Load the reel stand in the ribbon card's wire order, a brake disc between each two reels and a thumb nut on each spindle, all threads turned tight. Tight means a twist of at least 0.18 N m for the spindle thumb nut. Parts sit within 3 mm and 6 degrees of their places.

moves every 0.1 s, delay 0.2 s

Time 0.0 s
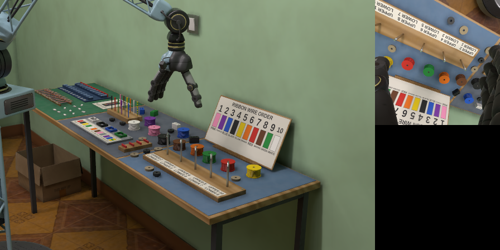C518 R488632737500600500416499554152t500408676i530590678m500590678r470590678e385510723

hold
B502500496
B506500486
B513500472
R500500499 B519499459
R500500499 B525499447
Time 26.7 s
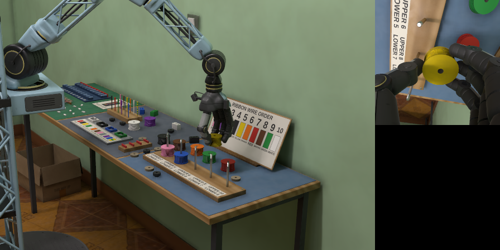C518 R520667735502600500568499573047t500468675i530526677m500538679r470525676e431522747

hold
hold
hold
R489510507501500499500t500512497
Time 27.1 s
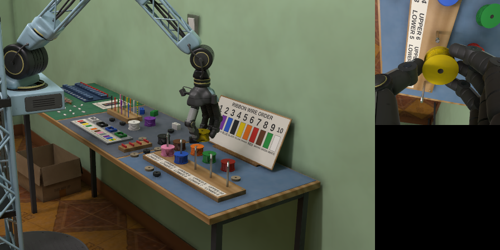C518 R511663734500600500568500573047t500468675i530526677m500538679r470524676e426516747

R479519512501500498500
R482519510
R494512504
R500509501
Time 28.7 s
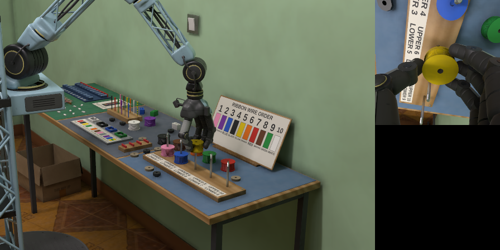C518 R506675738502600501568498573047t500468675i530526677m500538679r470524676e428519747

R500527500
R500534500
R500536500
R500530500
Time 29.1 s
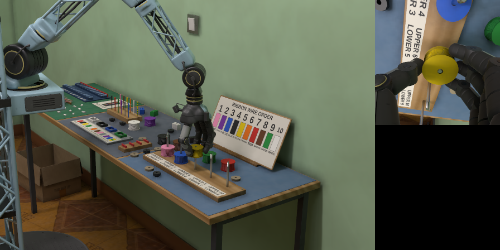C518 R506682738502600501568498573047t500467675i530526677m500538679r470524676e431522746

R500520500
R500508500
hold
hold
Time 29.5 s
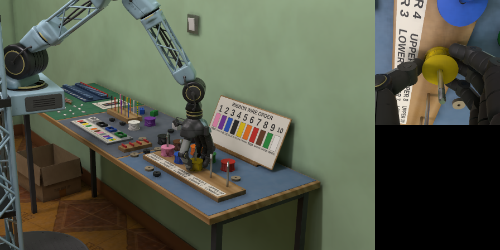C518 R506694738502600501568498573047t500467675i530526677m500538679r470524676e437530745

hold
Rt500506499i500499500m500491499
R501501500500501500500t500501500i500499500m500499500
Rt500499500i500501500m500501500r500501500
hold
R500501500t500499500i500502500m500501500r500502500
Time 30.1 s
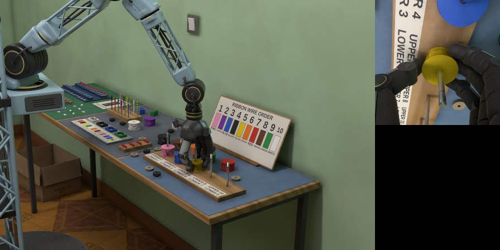C518 R506695738503600501569498573048t500467676i530526677m500538679r470524676e438530745

Ri500502500m500501500r500502500
Rt500495500i500506500m500505500r500506500
R500497500t500490500i500512501m500508500r500514501
R500487500t500487500i500515501m500510500r500517502
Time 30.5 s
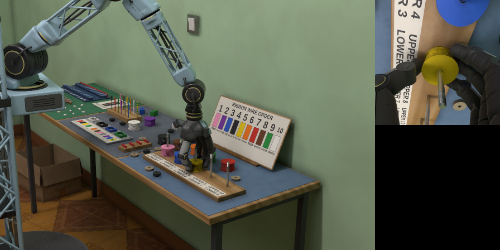C518 R506695738503600501569498572052t500465676i530528677m500540679r470526676e438531745

R501474501500499500500i500513501r500515501
R503459502i500509500
R508450504500500501500m500500499r500505500
R521453508i500502500
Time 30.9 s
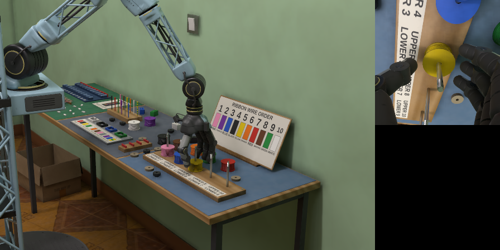C518 R506688738503600501568498573072t500453676i530543678m500549679r470543678e435527746

R534466513m500498499
R543494517500501502500m500498500
R546520519m500498500
R545535519
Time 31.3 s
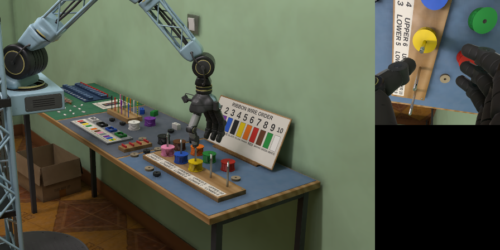C518 R517671742502600501569498573073t500452676i530546678m500548678r470546678e430520749

R541537516
R530533512
R520528508
R509516505
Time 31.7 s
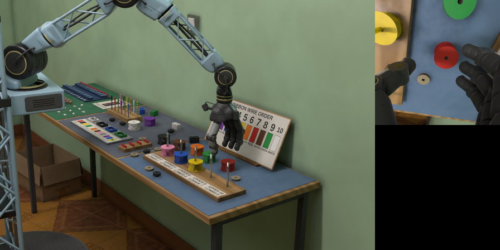C518 R532682749500600501569500572072t500452676i530546678m500547678r470546678e445537753

hold
hold
R500500499500500500500
hold
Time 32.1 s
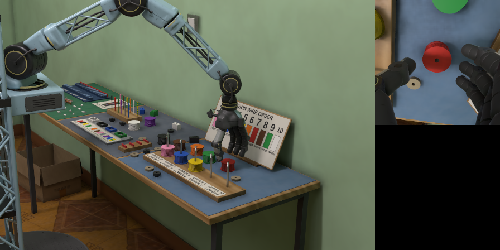C518 R538689751500600500569499572072t500452676i530546678m500547678r470546678e449544755

hold
R500513500t500502500i500498500m500498500r500498500
R501525500t500505500i500495500m500495500r500495500
R500527500t500509500i500492500m500492500r500492500
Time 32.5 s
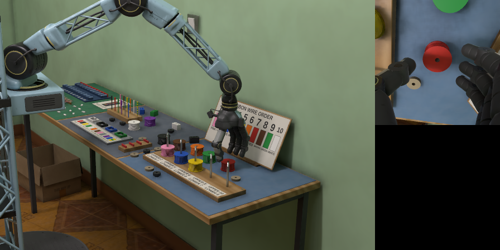C518 R538690751500600500569500572072t500452676i530546678m500547678r470546678e450544754

R500517500t500511500i500489500m500489500r500489500
R499507500t500512500i500488500m500488500r500488500
Rt500501500i500499500m500499500r500499500
Rt500506499i500498500m500498500r500498500
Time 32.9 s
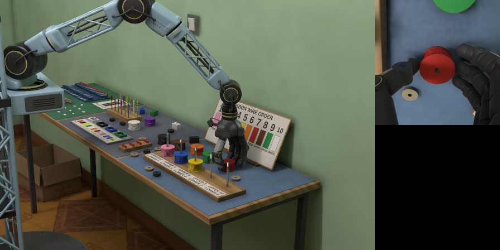C518 R538699751500600501569500572054t500460676i530537678m500538678r470537678e453550754

Rt500510497i500497499m500495499r500497499
R500500500500501500500t500517496i500492498m500491498r500492498
Rm500490498
Ri500494499m500488498r500494499
R500498500i500496500m500484497r500496500
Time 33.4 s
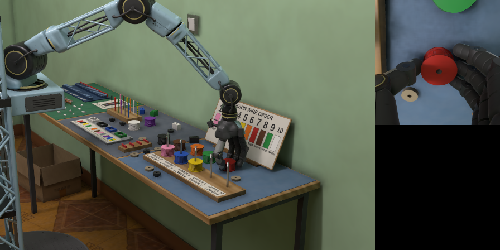C518 R538699751500600501569500572048t500466675i530532677m500536678r470532677e453551754

R499487498500499500500i500497500m500483497r500497500
R498473494t500512497i500498500m500482497r500497500
R494458483i500498500
R489450472
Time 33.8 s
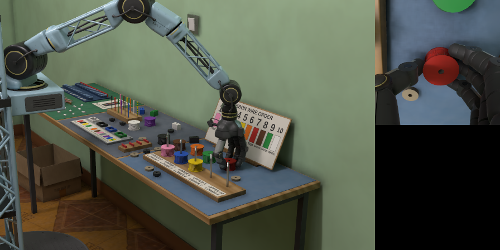C518 R538698751500600501569500572046t500469675i530525676m500539678r470526676e452549754

R486449460
R483454453500499501500
R482461449
R482466450t500511498
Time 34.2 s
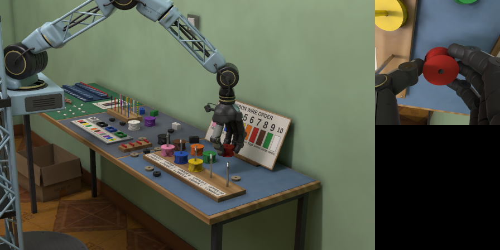C518 R534678740501600500569499572046t500469675i530524676m500538679r470525677e443536749

R484476458t500510498i500499500
R489487468i500501500r500499500
R494497483t500510497m500487497
R498499494499500500500t500509498m500488498r500501500
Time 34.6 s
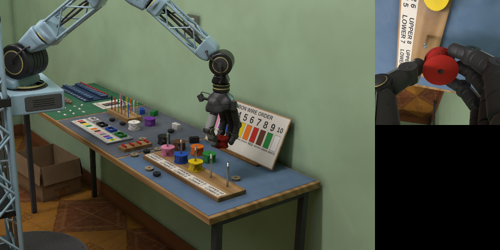C518 R527664720500600501568499573046t500468675i530524676m500538679r470525676e434528740

Rt500508498
Rm500486497
R499501501t500507498i500501500
R489510507501500499500
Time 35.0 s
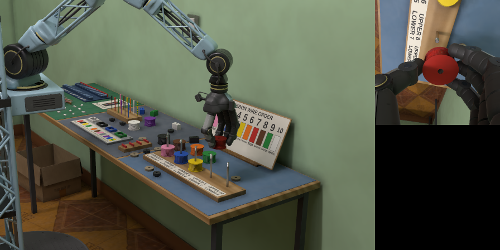C518 R525663715500600500568500573047t500468675i530525676m500538679r470525677e433528738

R479518513502500499500
R482517510
R493512504t500509498i500499500m500485497r500499500
R500510501
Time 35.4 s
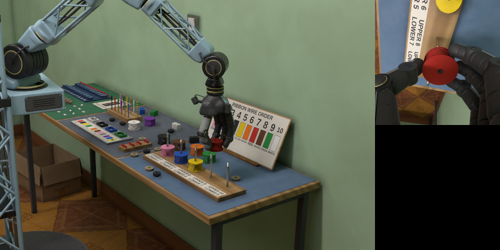C518 R521667718501600501569498573047t500468675i530526676m500538679r470526677e431526738

R500508500t500510498
Ri500499500
R500500500t500509498
Rm500486497
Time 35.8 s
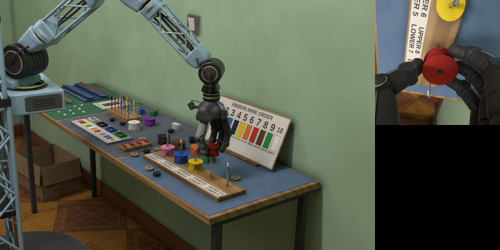C518 R519672719501600502569498573047t500468676i530525676m500538679r470525677e432527737

Rt500508498i500501500m500487497
R500500500t500507498r500501500
R500504500i500501501m500488498
R500508500m500487497
R500508500m500486497
R500505500
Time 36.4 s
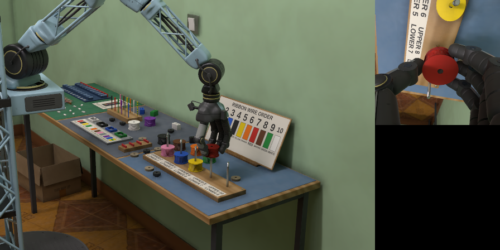C518 R519673719501600502569498573047t500468676i530525677m500538679r470526677e433528737

R499504500
R499506500
R500516500
R500525500
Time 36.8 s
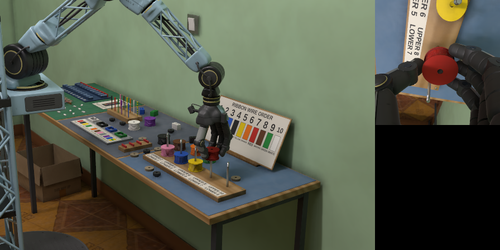C518 R519676719501600502569498573047t500468676i530526677m500538679r470526677e434529737

R500533500
R500536500
R500530501
R500520501
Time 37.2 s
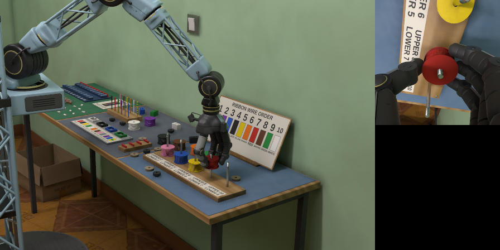C518 R519685719501600502569498573047t500468676i530526677m500538679r470526677e437535736

R500509500
R500502500
hold
hold
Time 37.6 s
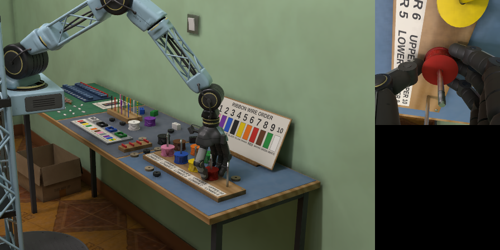C518 R519695719501600502569498573047t500467676i530526677m500537679r470526677e441541735

Rt500504499m500493499
Rt500501500m500499500
Rt500499500i500501500m500501500r500501500
hold
Rt500499500i500502500m500501500r500502500
Rt500499500i500502500m500501500r500502500
Rt500495500i500506500m500505500r500506500
R500498501t500490500i500513501m500507500r500511501
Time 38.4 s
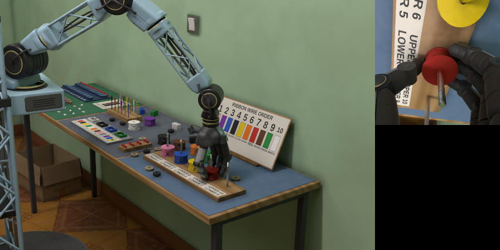C518 R519695719501600502569498573050t500466676i530527677m500539679r470527677e441541735

R500487502t500488500i500515501m500509500r500514501
R500474505t500489500i500514500m500508499r500513501
R500461515t500493500m500505499r500509500
R500456528m500501499r500505500
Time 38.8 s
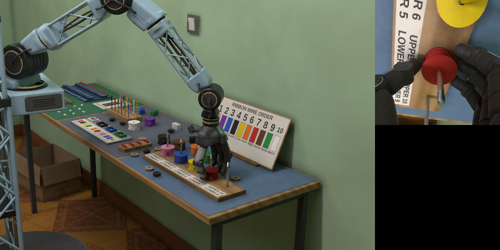C518 R519693719501600502569498573064t500458676i530537678m500546679r470537678e440539735

R501460543i500502500m500499500
R501469552m500498500
R502481558m500497500
R502489561m500497500
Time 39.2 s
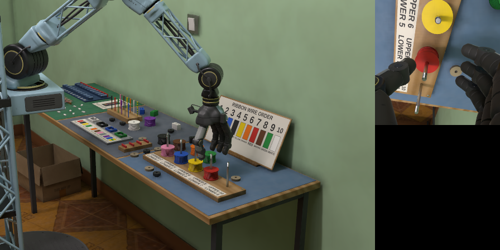C518 R520676730502600502568498573074t500452676i530546678m500549678r470545678e435528743

R502499562499501501500
R501510559
R501527549
R501539536
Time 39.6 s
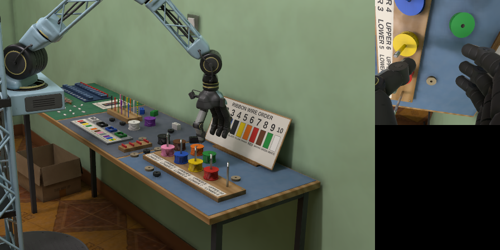C518 R520671755501600501569499572071t500452676i530546678m500547678r470545678e435523757

R501541521
R501533510
R500518502
hold
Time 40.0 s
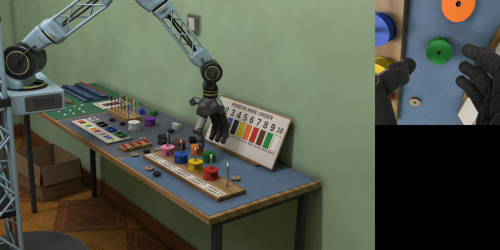C518 R521685771500600500569500572071t500452676i530546678m500546678r470546678e442530766

hold
hold
R499513500t500502500i500498500m500498500r500498500
R499524500t500505500i500495500m500495500r500495500
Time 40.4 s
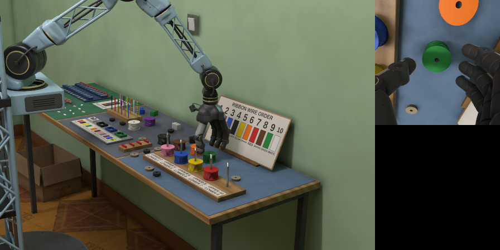C518 R521690772500600500569500572071t500452676i530546678m500546678r470546678e444533767

R500525500t500509500i500491500m500492500r500492500
R501516500t500511500i500489500m500489500r500489500
R500508500t500512500i500488500m500488500r500488500
R499503500500501500500t500502500i500499500m500499500r500499500
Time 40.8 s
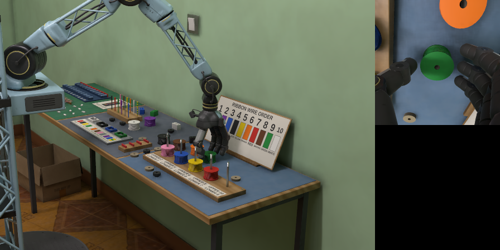C518 R521697772500600500569500572063t500455676i530542678m500542678r470542678e447537767

Rt500506499i500498500m500498500r500499500
Rt500511497i500497499m500495499r500498499
Rt500514496i500494498m500491498r500494498
hold
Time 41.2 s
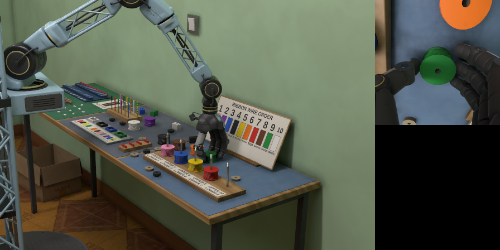C518 R520699772500600500570500572051t500462676i530535678m500537678r470535678e448539767

Rt500513497i500494499m500486497r500494499
R501498499
R502489495m500484497r500496500
R503479488500499500500i500498500m500483497r500497500
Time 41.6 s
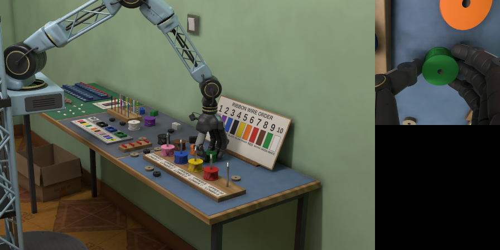C518 R520699772500600501570499572047t500468675i530529676m500538678r470529676e448539767

R506469473t500512497i500498500m500482496r500497500
R509465459500500500500
R511465450500501500500
R512467447500502500500
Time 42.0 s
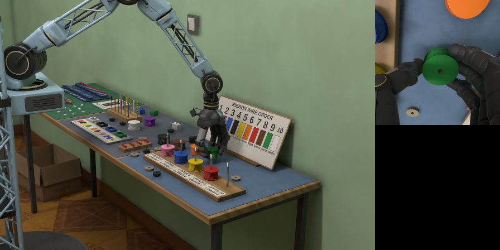C518 R522692767500600500569499572047t500468675i530525676m500538678r470526676e445535763

R513470446
R513472444t500513497i500498500m500481496r500497499
R513473444499502500500
R513474444
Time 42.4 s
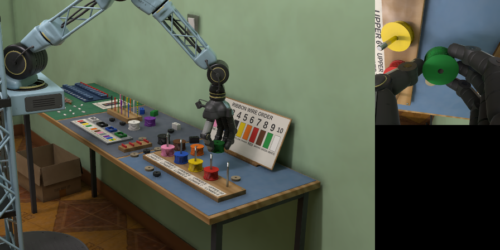C518 R527678745500600501570499571046t500468675i530524676m500538678r470525676e440531752

R514475444500502500500
R513477443t500511497i500499500m500483497r500499500e498512471
R513481443500501500500m500485497e500516472
R513486446499501500500t500510498i500500499m500484497r500500501e502518476
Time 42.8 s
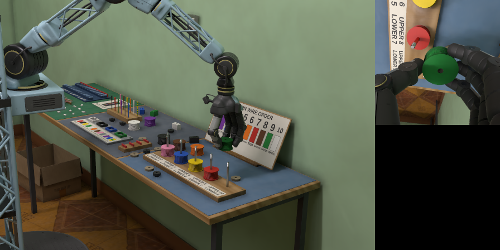C518 R533667721500600500572500569046t500468675i530524676m500538678r470524676e438533741

R510497457t500509498
R507507470i500501500
R503508486
Rt500509498m500486497
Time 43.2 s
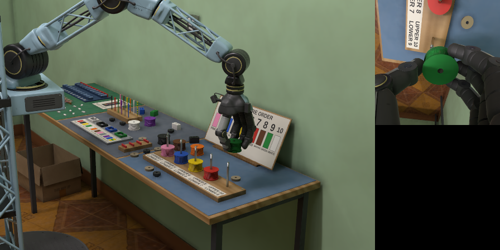C518 R538661699500600500573500569047t500468675i530524676m500538679r470525677e439540731

Rt500508498r500500499
hold
R498502501t500507498i500501500r500501500
R489510508500500499500
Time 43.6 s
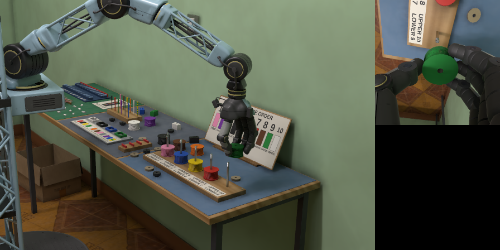C518 R539663696500600500573500569047t500468676i530525676m500538679r470525677e440543729

R481517514501500498500t500508498i500500501m500485497
R484517511t500510498i500499500m500484497r500499500
R494512504
R500509501
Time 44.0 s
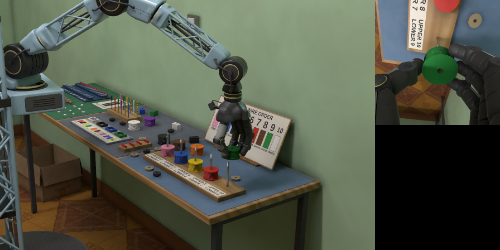C518 R535667699501600500573499569047t500467676i530526677m500538679r470525677e438540729

R500507501t500509498m500486497
R500503500t500508498m500487497
R500501500t500507498r500501500
Ri500501500
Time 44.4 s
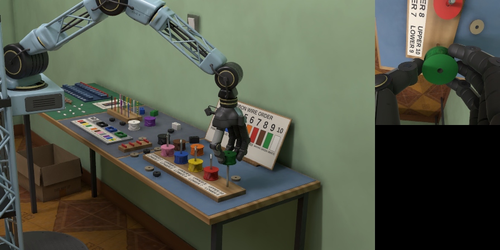C518 R533672700502600501573498568047t500468676i530525677m500538679r470525677e438541729

hold
R500500500m500485497
R500504500
R500507500
R500508500t500509498i500499500m500485497r500499500
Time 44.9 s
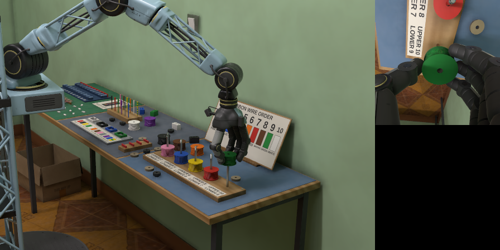C518 R533672700502600501573498569047t500467676i530526677m500537679r470526677e438541729

R500506500
R499504500t500510498
R500505500
R500514500
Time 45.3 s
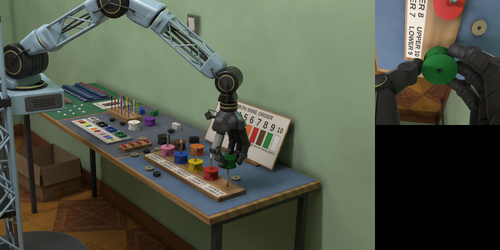C518 R533676700502600501573498569047t500467676i530525677m500537679r470525677e439543728

R500525500t500508498m500487497
R500534500t500507498i500501500m500488497r500501500
R500537500
R500530500t500506499
